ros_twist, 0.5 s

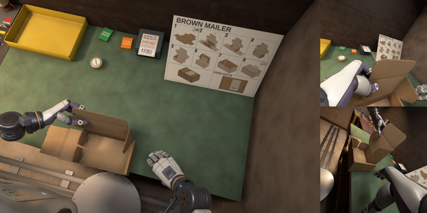R 261 -286 997, 6 9 -99, 57 81 11, 96, tips 15 -12 123, 21 106 124, 4 106 125, -13 106 122, -28 104 102. L 365 14 1079, -3 -84 -54, -100 2 2, 2, tips 16 -36 125, 21 -54 126, 4 -53 126, -13 -51 122, -27 -49 109. Base. Camera 208 -292 1871, 32 7 -94, 25 -97 1

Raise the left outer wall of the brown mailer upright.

right_twist: {linear: {x: 0.000, y: 0.000, z: 0.000}, angular: {x: 0.00, y: 0.00, z: 0.00}}
right_gripper: {position: 0.096}
right_thumb: {thumb_x: 0.000, thumb_y: 0.000, thumb_z: 0.000}
right_index: {index_x: 0.000, index_y: 0.000, index_z: 0.000}
right_middle: {middle_x: 0.000, middle_y: 0.000, middle_z: 0.000}
right_ring: {ring_x: 0.000, ring_y: 0.000, ring_z: 0.000}
right_little: {little_x: 0.000, little_y: 0.000, little_z: 0.000}
left_twist: {linear: {x: 0.003, y: 0.083, z: 0.041}, angular: {x: -0.03, y: -0.01, z: 0.00}}
left_gripper: {position: 0.064}
left_thumb: {thumb_x: -0.001, thumb_y: 0.056, thumb_z: -0.001}
left_index: {index_x: 0.000, index_y: -0.060, index_z: -0.001}
left_middle: {middle_x: 0.000, middle_y: -0.062, middle_z: -0.002}
left_ring: {ring_x: 0.000, ring_y: -0.060, ring_z: 0.000}
left_little: {little_x: -0.003, little_y: -0.075, little_z: 0.001}
cmd_vel: {linear: {x: 0.000, y: 0.000}, angular: {z: 0.000}}
